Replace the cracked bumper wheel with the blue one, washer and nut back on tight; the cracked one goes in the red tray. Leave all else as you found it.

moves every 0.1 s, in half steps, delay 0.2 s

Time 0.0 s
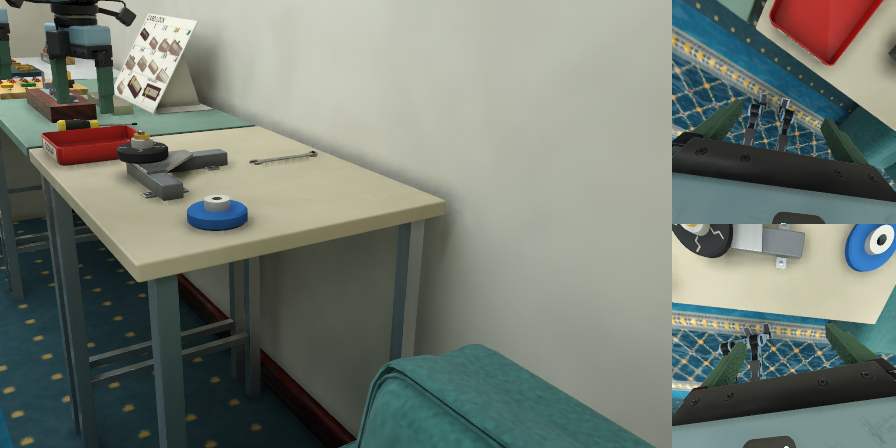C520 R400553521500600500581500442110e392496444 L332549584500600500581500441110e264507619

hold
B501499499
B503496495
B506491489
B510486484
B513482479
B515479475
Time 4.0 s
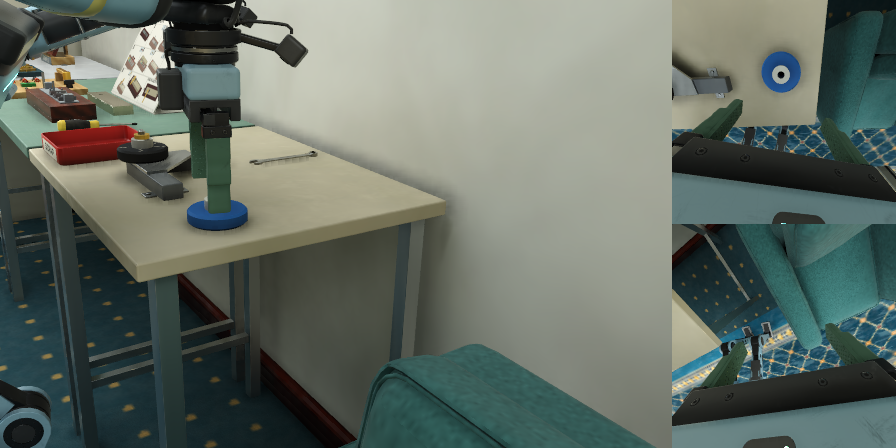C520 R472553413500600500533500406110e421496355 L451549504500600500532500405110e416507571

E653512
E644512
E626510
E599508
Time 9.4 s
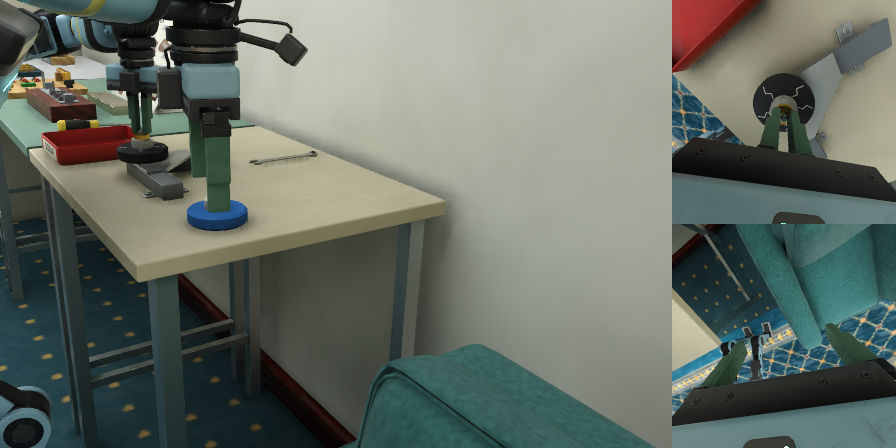C520 R471552413500600500533500406110e421496355 L408573574500600501600500491012e350531622

L504500498499388498500
L506500498501388497500e501494502
L506500498502388499500
L506500498501388497500
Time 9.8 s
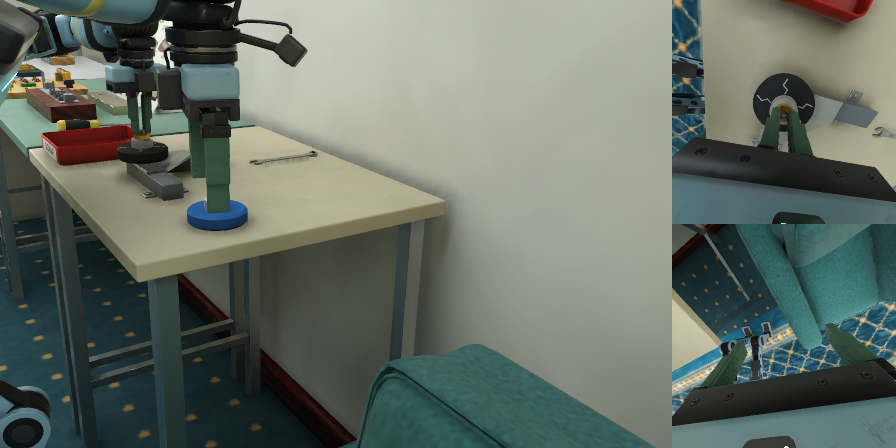C520 R471553413500600500533500406110e421496355 L408573574500600500572500569012e349531622

L506500499501388497500
L506500499501388497500e500498500
L506500499501388497500
L507500501501388497500
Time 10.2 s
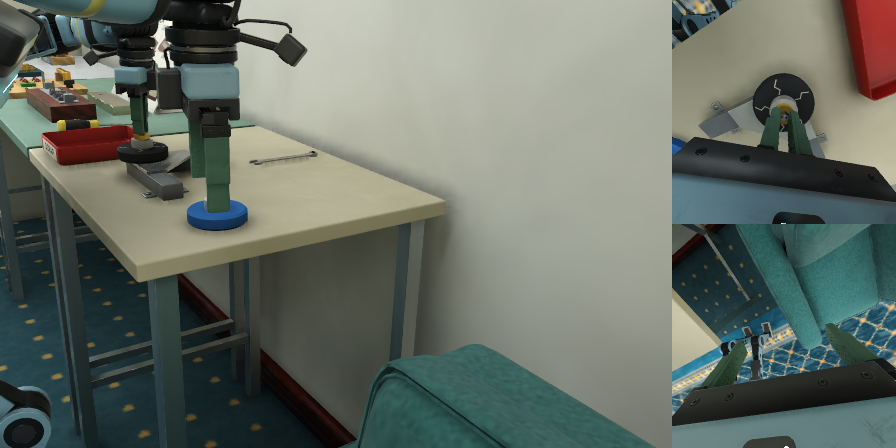C520 R471552413500600500533500406110e421496355 L408573574499600500497500600012e350530622

L507500501501388497500e500494500
L507500501501388497500
L505500502501386497500
L505500502502386499500
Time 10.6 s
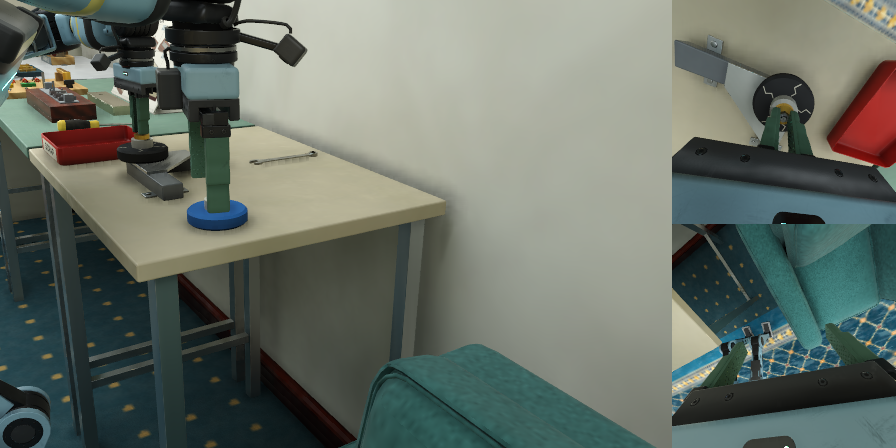C520 R471552413500600500533500406110e421496355 L408573574499600500424500564012e350529622

Re498500501 L505500502502388499500e500494500
L503500503502396499500
L503500503502436499500
L503500503502476499500
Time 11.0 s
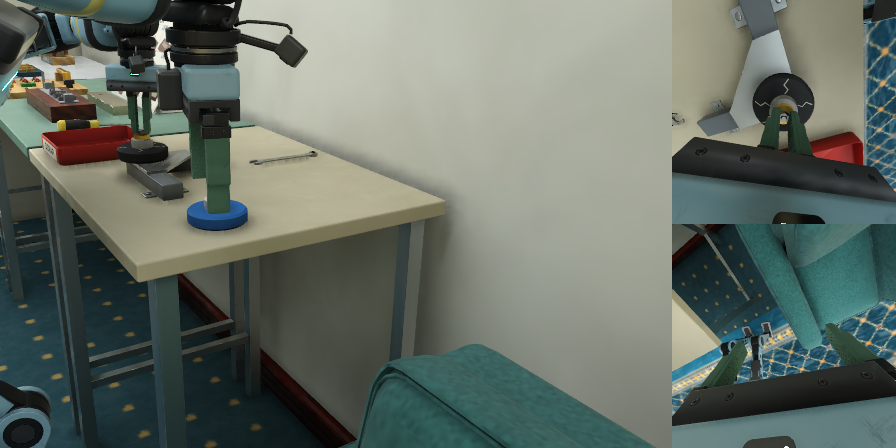C520 R471553413500600500533500406110e421496355 L408573574499600500401499485012e350529622

hold
hold
L503500503501502497510
L503500503501502497508
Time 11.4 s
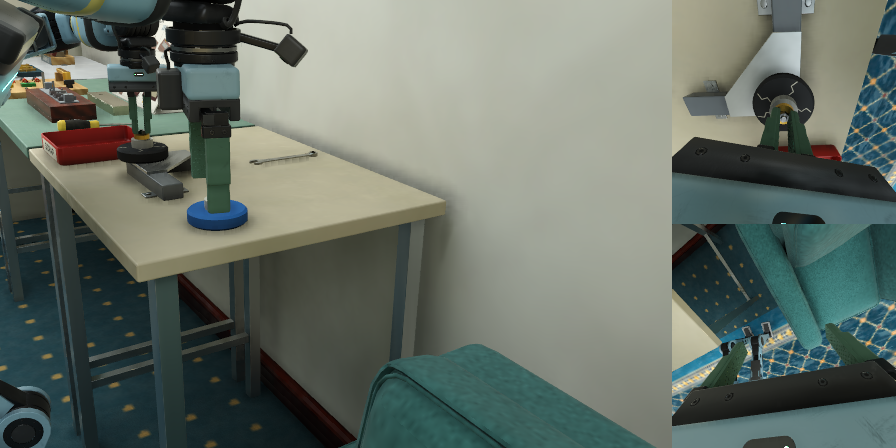C520 R471553413500600500533500406110e421496355 L408573574499600500406499466012e350529622

hold
hold
L499500498500508500500
L500500500500548500500
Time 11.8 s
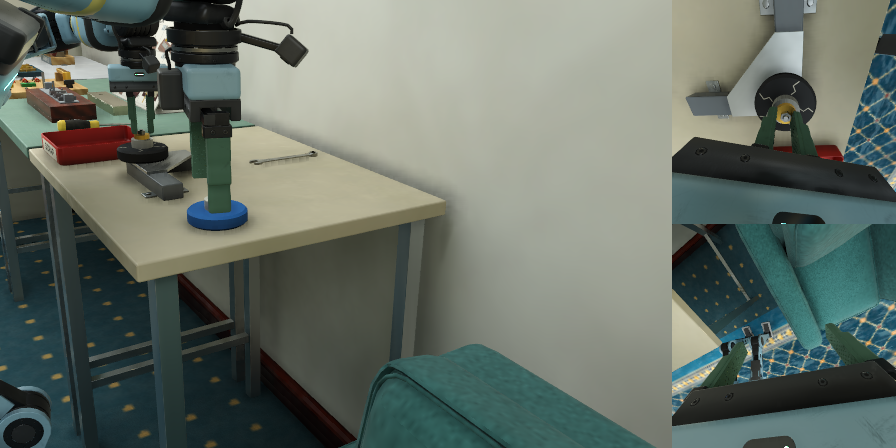C520 R472553413500600500533500406110e421496355 L409573574500600500406500467020e349529622

L500502500500592500500
L500502500500612500500e501500502
L500500500500616500500
L500498500500616500500
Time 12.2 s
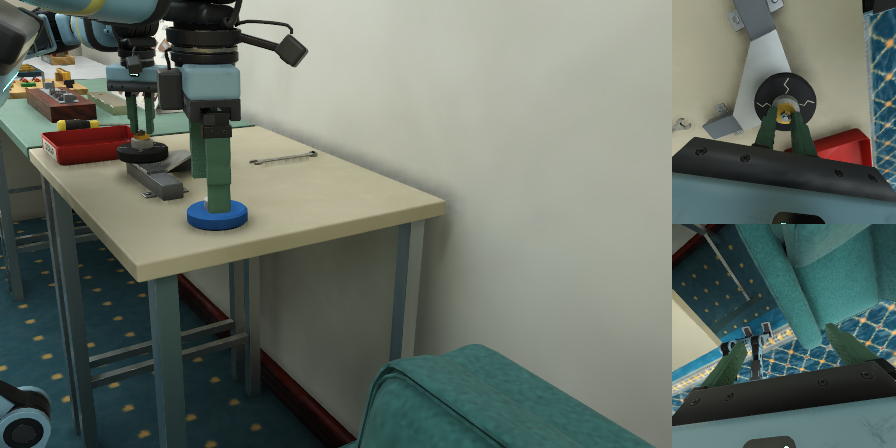C520 R472553413500600500533500406110e421496355 L409573574500600500403500523020e349529622

L500500500500614500500
L500500500500616500500e501496502
L500500500500616500500
L500500500500614500500
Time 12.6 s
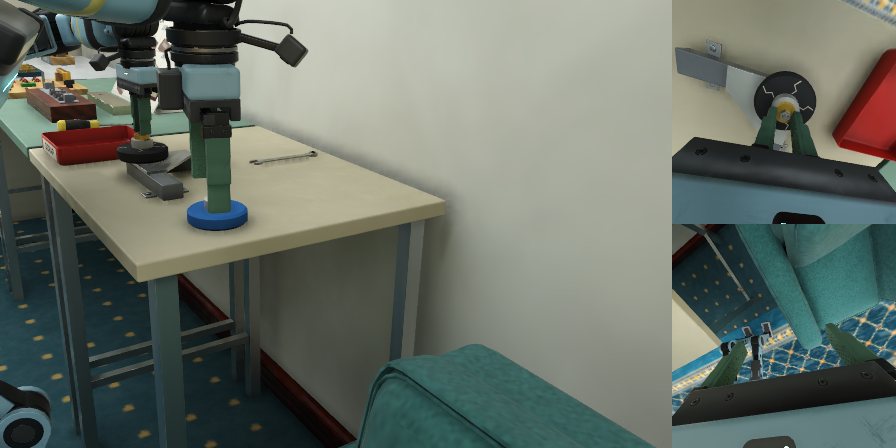C520 R472553413500600500533500406110e421496355 L409573574500600500446500584020e350530622

L498500501500616500500
L500500500500616500500
L500500500500614500500e502498499
L500500500500614500500
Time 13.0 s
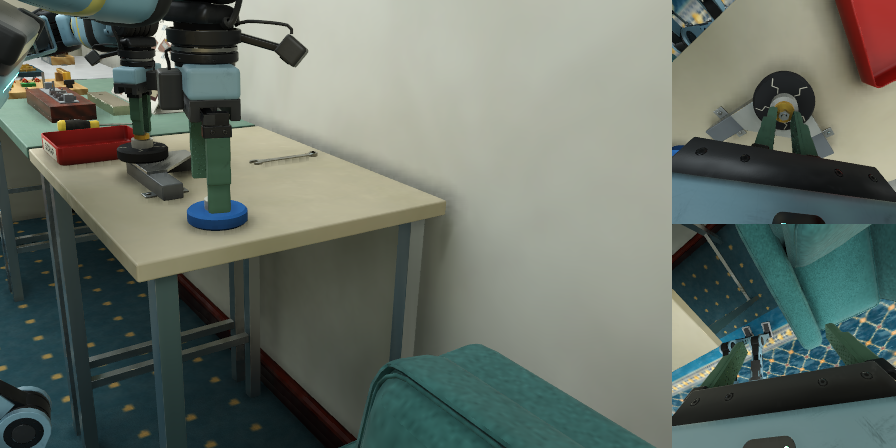C520 R472553413500600500533500406110e421496355 L409573574500600500530500595020e350530622

L500500500500616500500
L500500500498616501500
L500500500498614501500e500498500
L500500500500616500500
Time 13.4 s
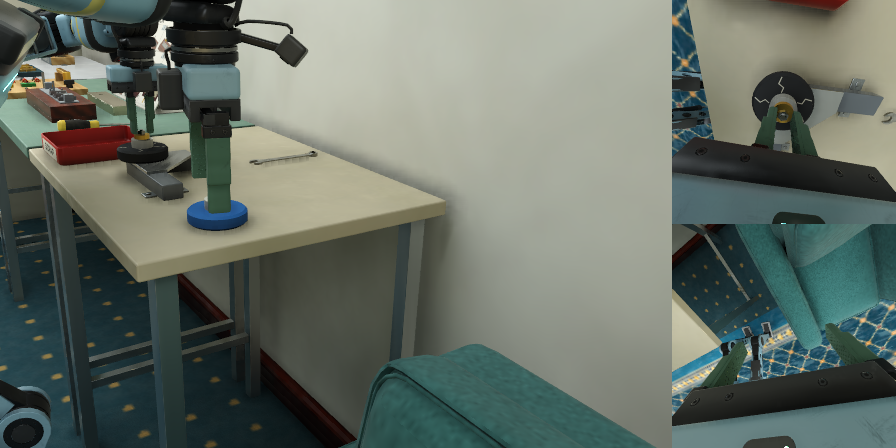C520 R472553413500600500533500406110e421496355 L409573574500600500592499539020e350531622

L500500500500616500500
L500502500500614500500
L501500502500616500500e502500499
L500500500500616500500
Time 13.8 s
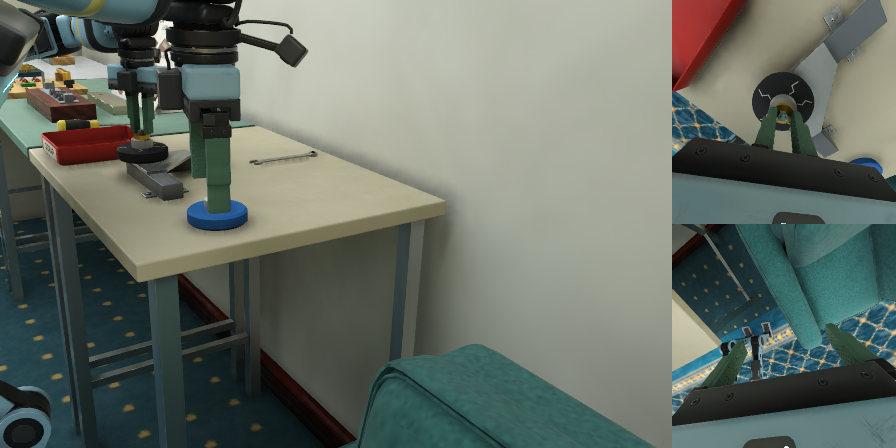C520 R471553413500600500533500406110e421496355 L409573574500600500589500455020e350531622

L500500500500614500500
L500500500500616500500
L500500500500608500500e502498499
L500500500500568500500
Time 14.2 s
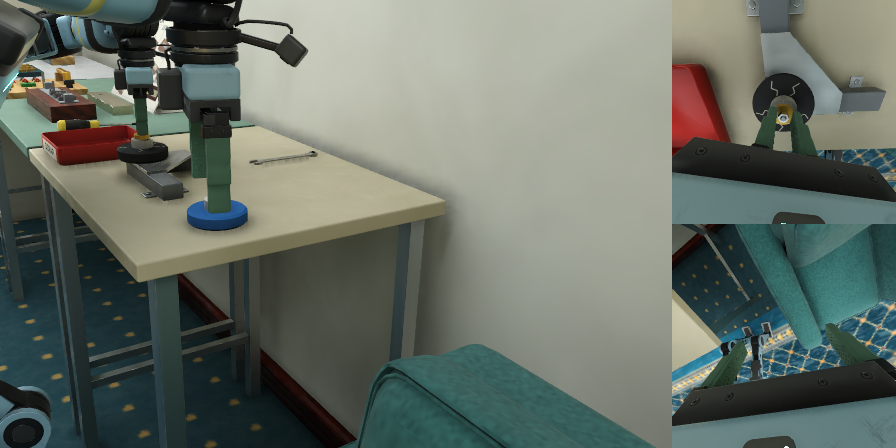C520 R472553413500600500533500406110e421496355 L409573574500600500523500403020e350532622

L500500500500524500500
hold
L500500500
L500500500500500500480
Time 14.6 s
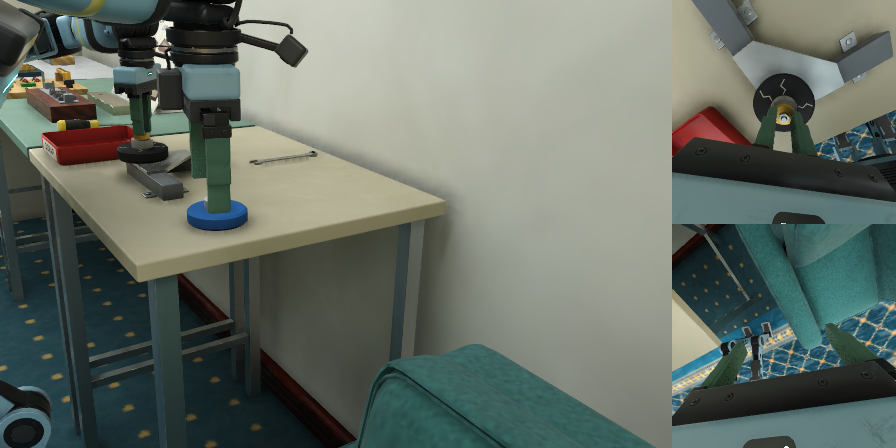C520 R471553413500600500533500406110e421496355 L409573574500600500482500402020e350532622

hold
hold
hold
L500500500500492500500
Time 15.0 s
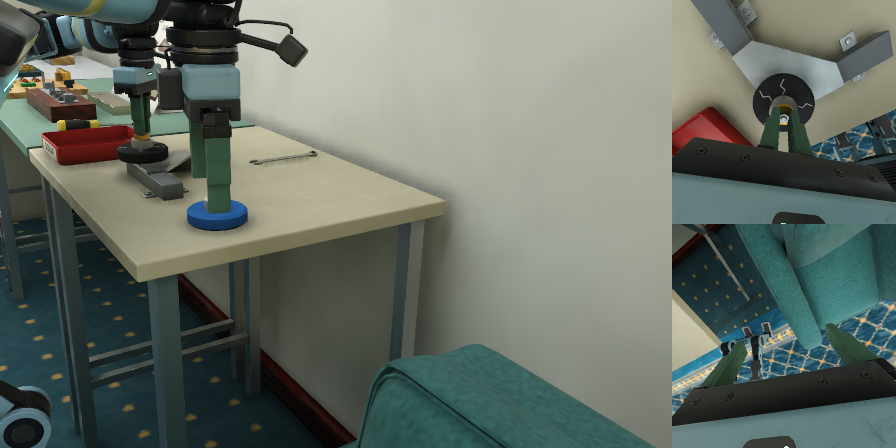C520 R472553413500600500533500406110e421496355 L409573574500600500481500402012e350532622

L500500500500452500500
L500500500500408500500
L500500500500388500500
L500500500500386500500e498492501
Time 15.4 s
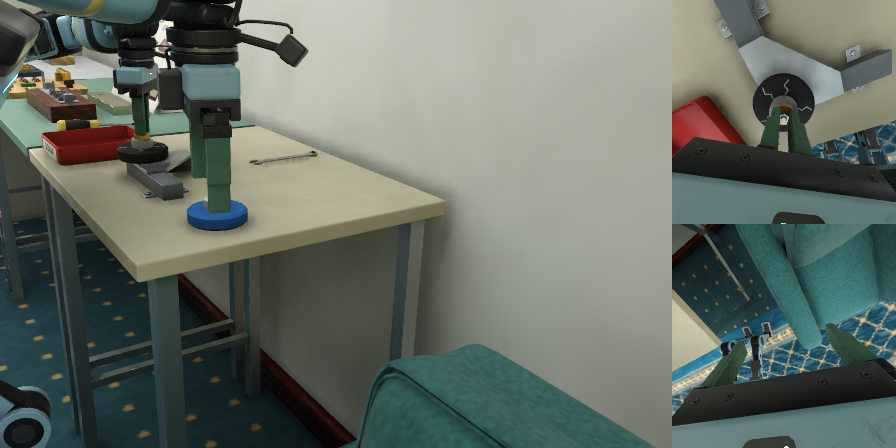C520 R472553413500600500533500406110e421496355 L409573574500600500507500400012e350532622

L500500500500384500500
L501500497500384500500
L501500497500386500500
L503500497500384500500
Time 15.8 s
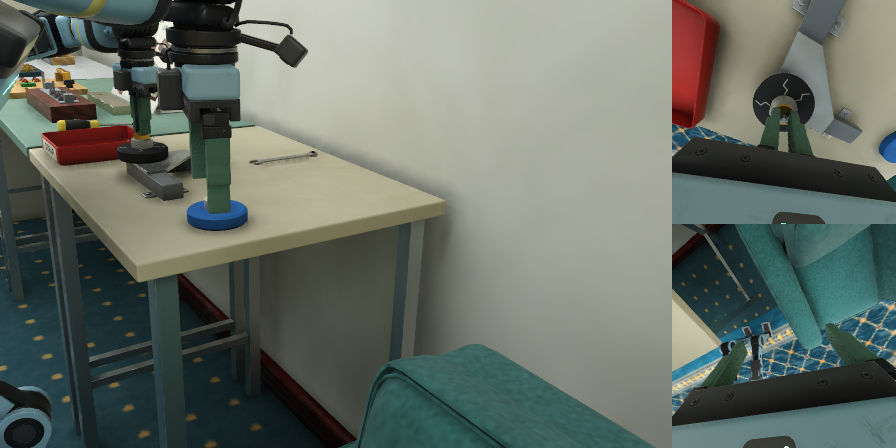C520 R471553413500600500533500406110e421496355 L409573575500600500580500441012e350531622

L503500497500386500500e502492499
L503500497500384500500
L505500496499386498500
L505500496501386497500
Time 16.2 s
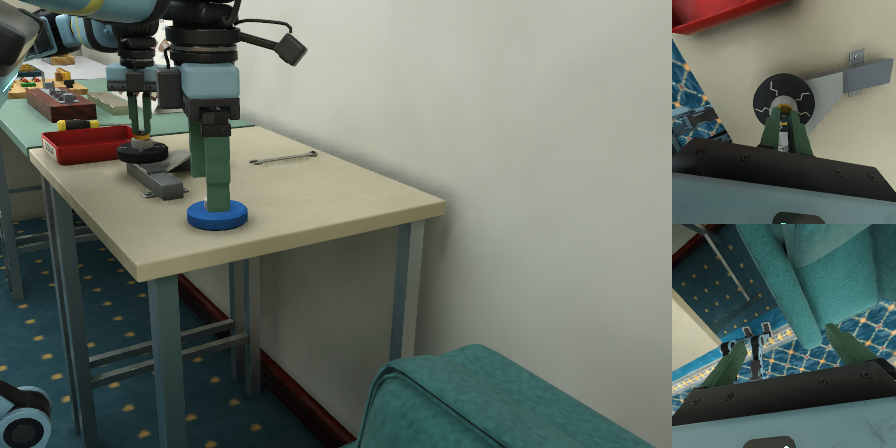C520 R471552413500600500533500406110e421495355 L408573575499600500594501534012e350530622

L506500498501386497500e502494499
L507500497501386497500
L507500497501384497500
L508500499501384497500
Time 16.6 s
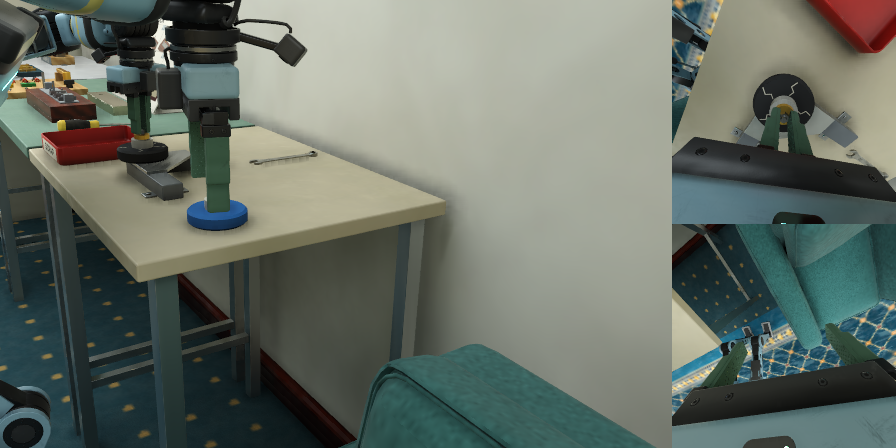C520 R471552413500600500533500406110e421495355 L408573574499600500545500589012e350530622

Re498500501 L508500499501384497500e498494501
L509500501501386497500
L509500501501386497500
L507500501501384497500
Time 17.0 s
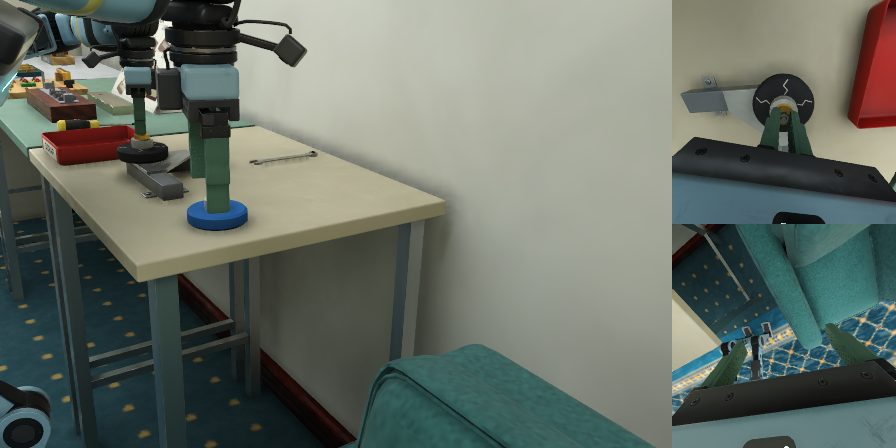C520 R471553413500600500533500406110e421495355 L408573574499600500450499587012e350529622

L507498501503384497500
L507498501503386497500e500494500
Re503506497 L505498502501384497500
L505498502502392499500
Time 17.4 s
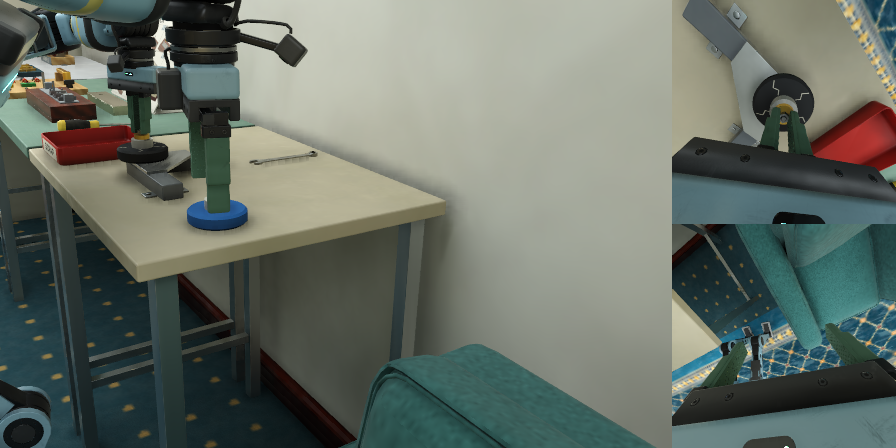C520 R471553413500600500533500406110e421495355 L408573574499600500404499528012e350530622

L505500502502432499500
hold
hold
L503500503
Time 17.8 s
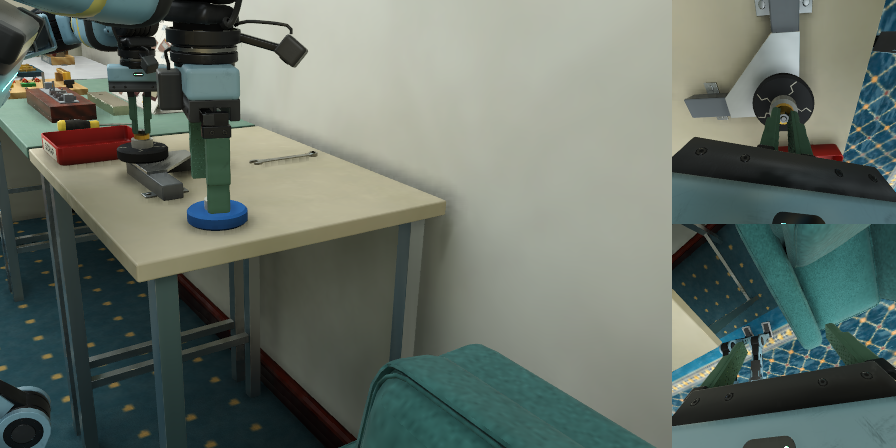C520 R471553413500600500533500406110e421496355 L409573574500600500406500467012e350529622

L503500503499500498510
L503500503500500500508
L503500503502500499500
hold
L500498500500508500500
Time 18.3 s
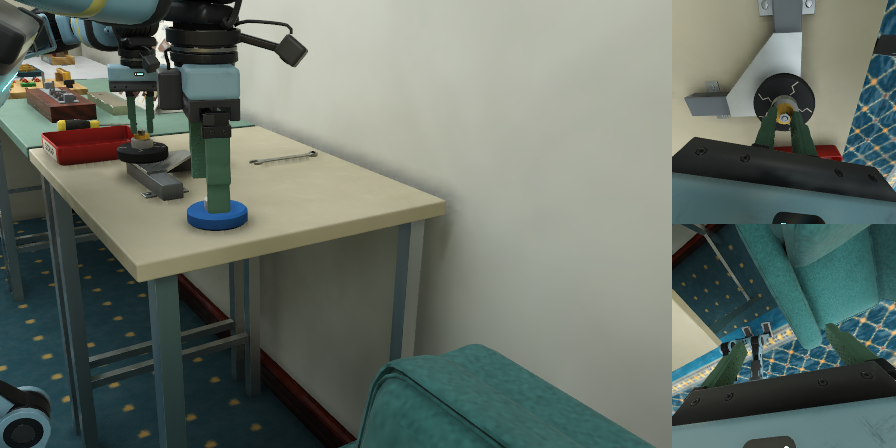C520 R471553413500600500533500406110e421496355 L409573574500600500406500466022e350529622

L500498500500550500500e498496501
L500500500500592500500
L500502500500610500500
L500502500498614501500
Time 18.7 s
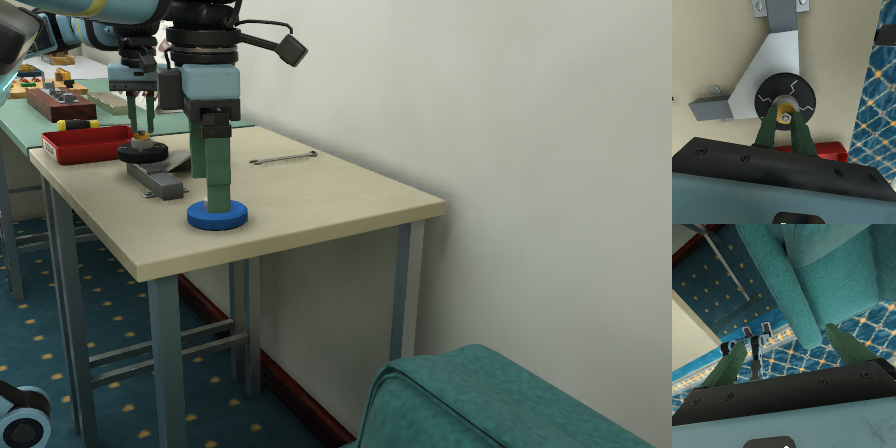C520 R471552413500600500533500406110e421496355 L409573574500600500402500482020e350529622

Re498500501 L500500500498616501500e498498501
L500500500500616500500
L500498500499616498500
L500500500500616500500
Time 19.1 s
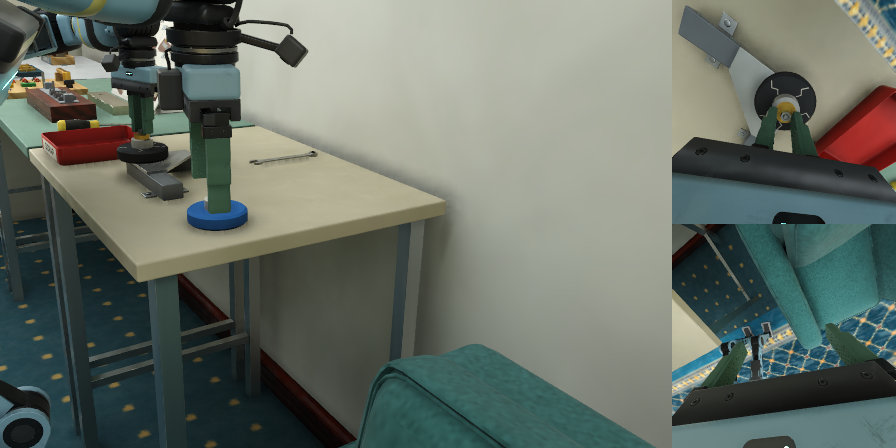C520 R472553413500600500533500406110e421496355 L409573574500600500421500562020e350529622

L500500500500614500500e501496502
L500500500498614501500
L498500501498614501500
L498500501500616500500
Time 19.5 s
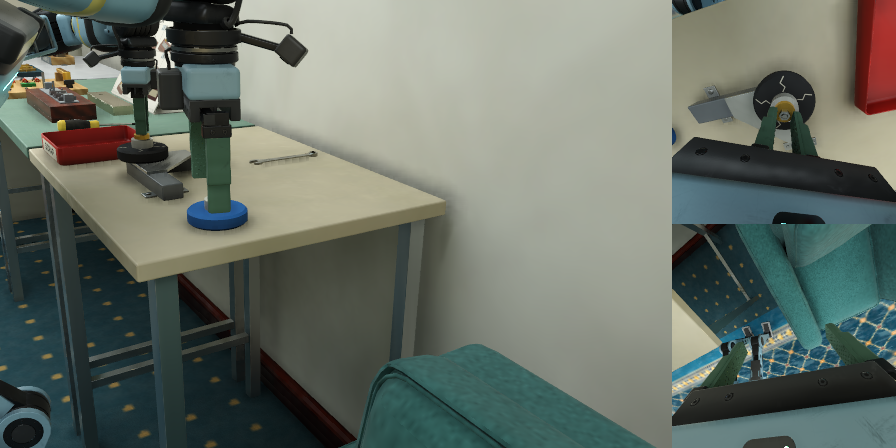C520 R472553413500600500533500406110e421496355 L409573574500600500497500600020e350529622

L500500500500616500500
L502500499500616500500e501498502
L500500500500614500500
L500500500498614501500
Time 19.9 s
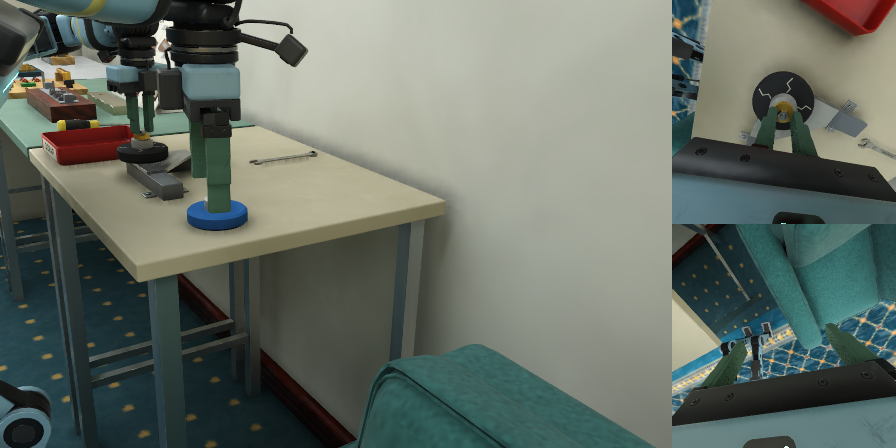C520 R472553413500600500533500406110e421496355 L409573574500600500575500566020e350531622

L500502500498616501500
L500500500500616500500
L498500501500616500500e496500502
L500500500500616500500
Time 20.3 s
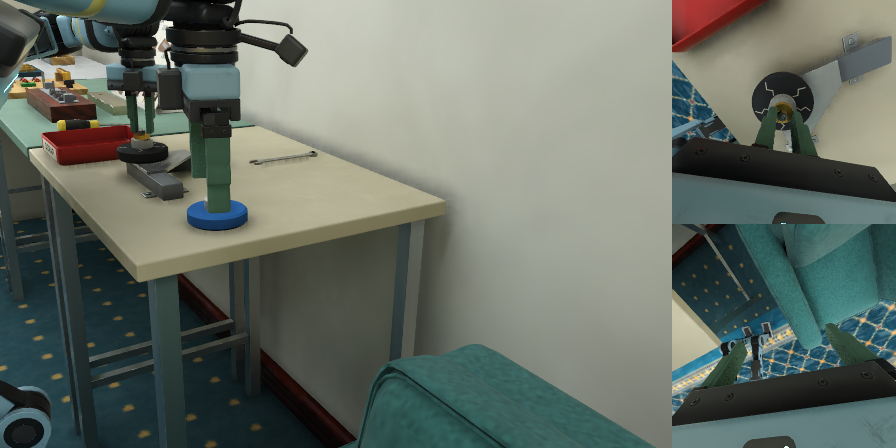C520 R472553413500600500533500406110e421496355 L409573574500600500599500485020e350531622

L500500500500614500500
L500500500500616500500e500500500
L500500500500616500500
L500500500500606500500
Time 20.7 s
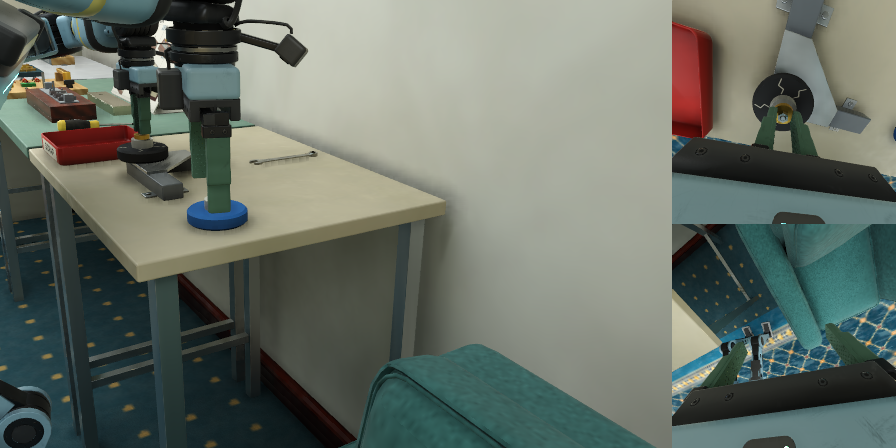C520 R472553413500600500533500406110e421496355 L409573574500600500553500415020e350532622

L500500500500568500500
L500500500500524500500
hold
hold
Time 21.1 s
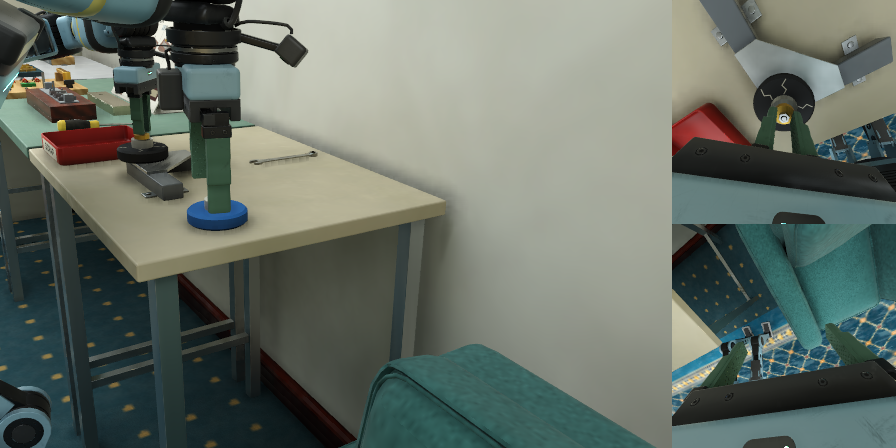C520 R472553413500600500533500406110e421496355 L409573574501600500483500401020e350532622

L500500500500500500480
hold
hold
hold
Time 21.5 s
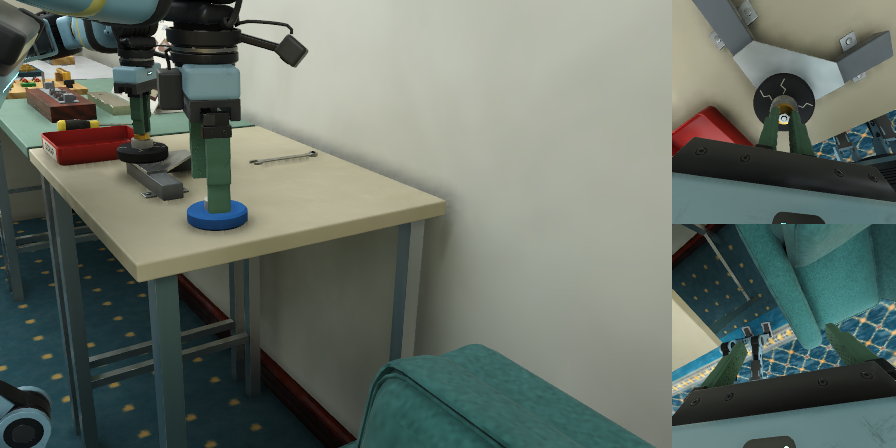C520 R472553413500600500533500406110e421496355 L409573574500600500481500402013e350532622

L500500500500492500500
L500500500500452500500
L500500500500408500500e498494501
L500500500500388500500
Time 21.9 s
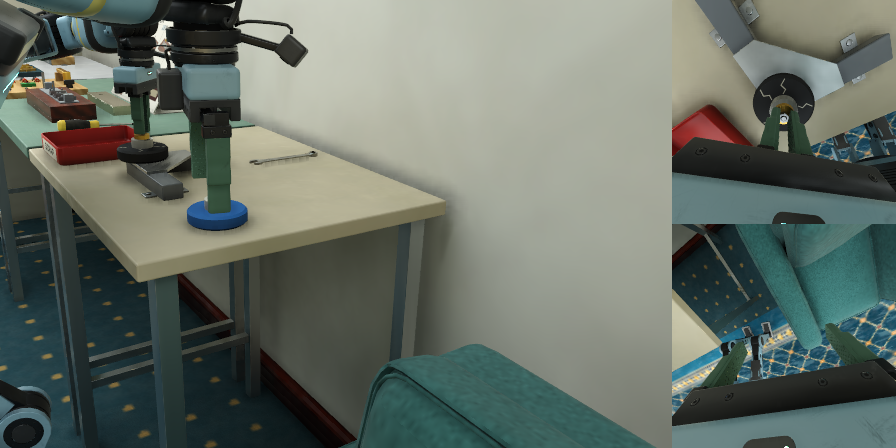C520 R472553413500600500533500406110e421496355 L409573574500600500488500401012e350532622

L500500500500384500500
L500500500500384500500e498496501
L501500497500384500500
L501500497500386500500
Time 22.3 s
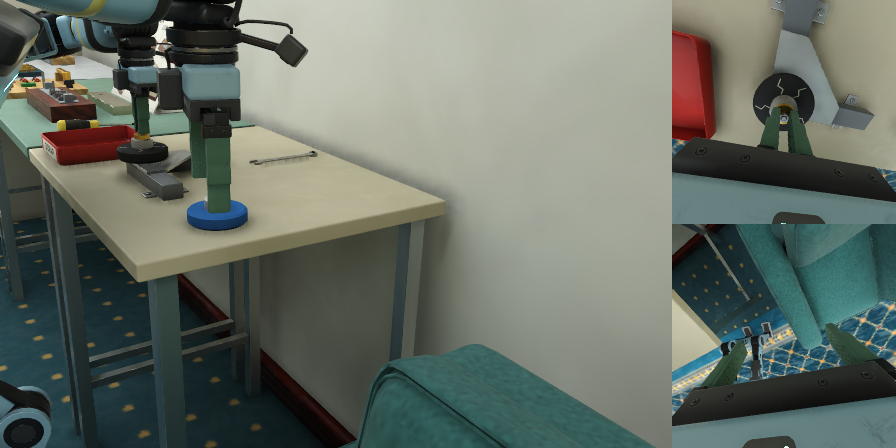C520 R471553413500600500533500406110e421496355 L409573574500600500566500425012e350532622

L501500497500386500500
L503500497500386500500e499494503
L503500497500384500500
L503500497499384498500
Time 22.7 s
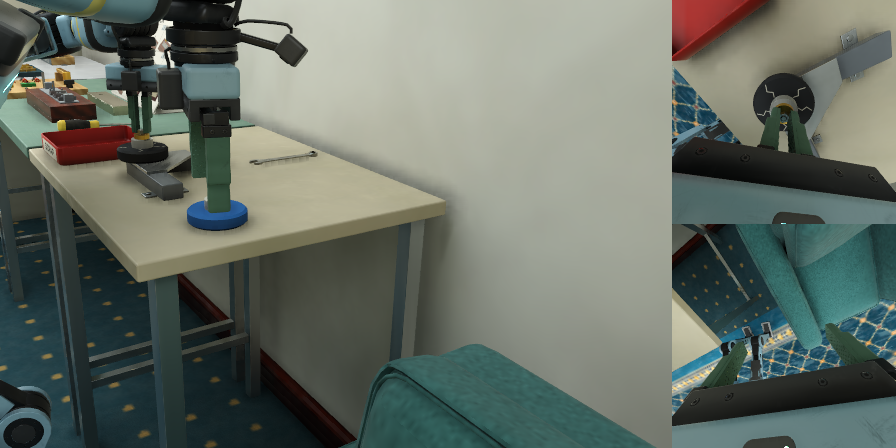C520 R471553413500600500533500406110e421496355 L408573575500600500600500502012e350531622

L504500498499384498500
L506500498501384497500e502494499
L506500498502384499500
L506500498501384497500
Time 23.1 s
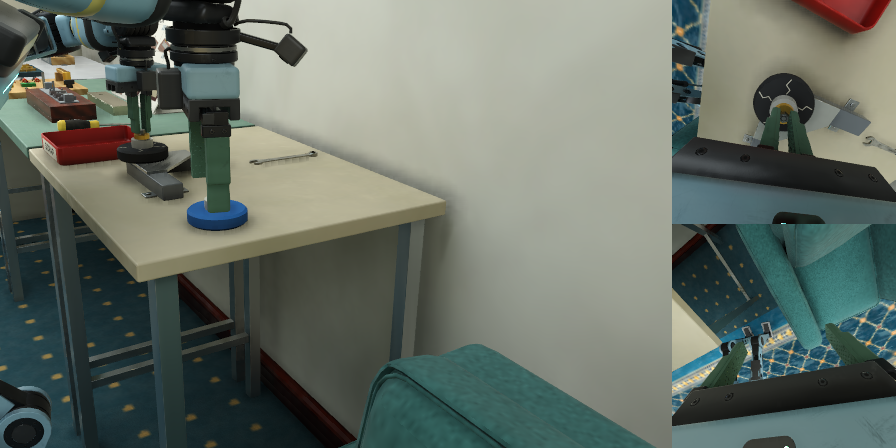C520 R471552413500600500533500406110e421496355 L408573574499600500563500578012e350531622

L506500499501386497500
L506500499501386497500e500494500
L506500499501386497500
L506500499501384497500
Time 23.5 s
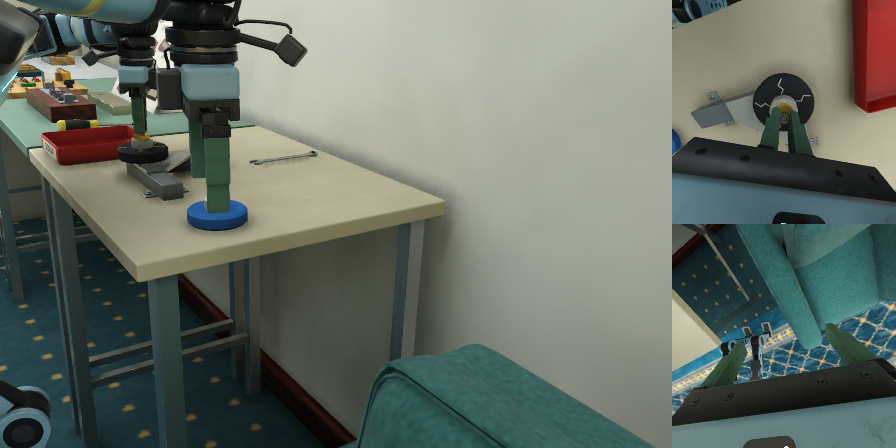C520 R471553413500600500533500406110e421496355 L408573574499600500481500598012e350530622

L507500501501382497500
Re498500501 L507500501501384497500e500494500
L505500502502386499500
L505500502502384499500
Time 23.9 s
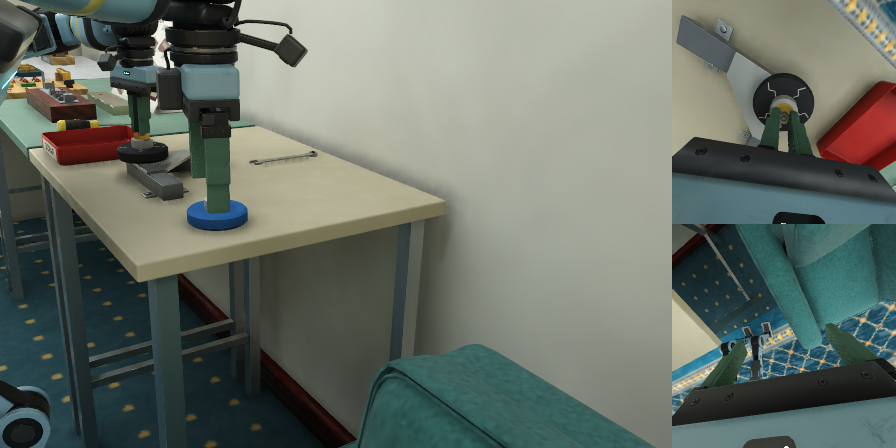C520 R471553413500600500533500406110e421495355 L408573574500600500413500549012e350530622

L505500502502392499500
L505500502502432499500
L503500503502476499500
hold
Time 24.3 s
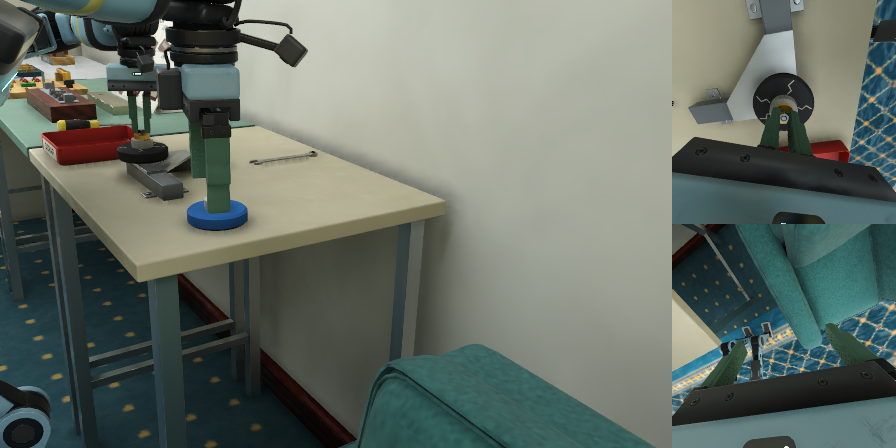C520 R471553413500600500533500406110e421495355 L408573574500600500404499471012e350529622

hold
L503500503499500498510
L503500503499500498508
L503500501
hold
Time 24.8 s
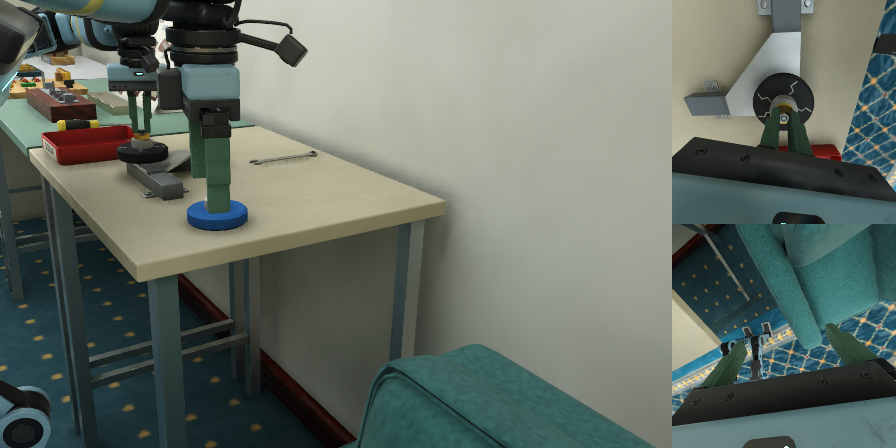C520 R471553413500600500533500406110e421495355 L409573574500600500406500466016e350529622

L500500500502508499500
L500500500500550500500e500494500
Re502506499 L500500500500592500500
L500500500500610500500
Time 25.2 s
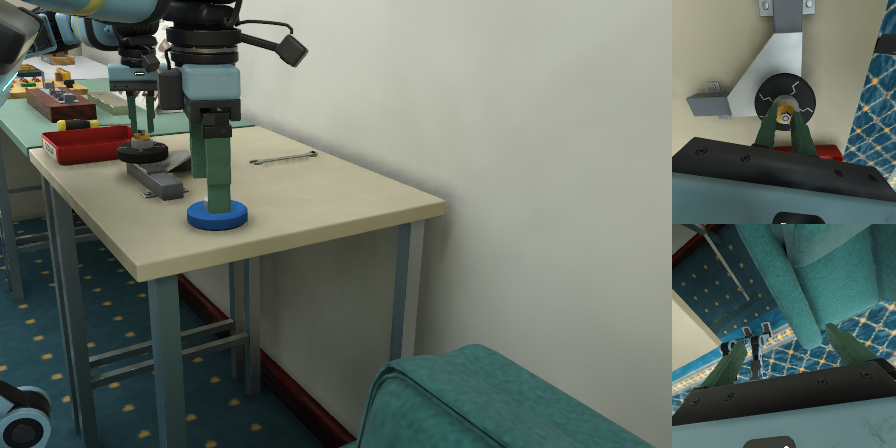C520 R472553413500600500533500406110e421495355 L409573574500600500405500468020e350529622

L500500500500614500500e501502502
L500498500500616500500
L500500500500616500500
L500502500500616500500e501498502
